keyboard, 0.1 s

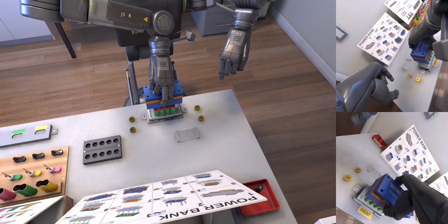R -36 553 466, -19 98 -7, 22 -3 -98, 52, tips 15 13 124, 24 80 125, 6 80 125, -10 43 56, -22 42 51. L 163 482 495, 0 100 0, 37 0 93, 15, tips 15 -26 124, 15 -68 125, 6 -43 74, -10 -40 66, -21 -39 59. Base. Camera 669, -3 82 58, 100 3 0

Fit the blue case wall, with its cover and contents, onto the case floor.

R> d1 f1 w1 x15 L> x1
